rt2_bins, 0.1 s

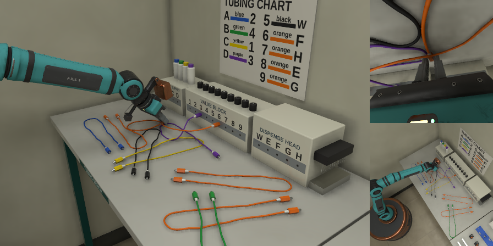R 912 -127 869, 63 -1 -78, 1 100 0, 13. Camera 196 -1045 1384, 61 68 -42, 73 -68 -3

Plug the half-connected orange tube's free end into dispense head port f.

0 128 128 134 128 128 128 254
